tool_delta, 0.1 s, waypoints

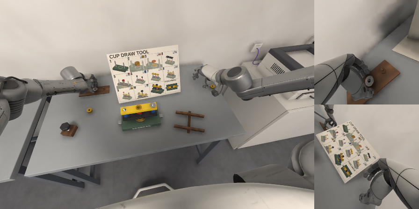R 231 511 533, 0 93 37, -56 -31 77, 48, tips 13 18 134, 26 83 136, 7 83 135, -11 44 71. L -426 670 638, 0 100 0, 6 0 -100, 44, tips 14 -21 134, 26 -81 135, 7 -81 135, -11 -44 71. Base. Camera 1553, 0 80 60, 100 0 0

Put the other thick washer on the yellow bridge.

R500500500500500501501t500500500i500500500r500500500 L501499510500500500501t500501500i500500500m500501500r500500500 B500501500
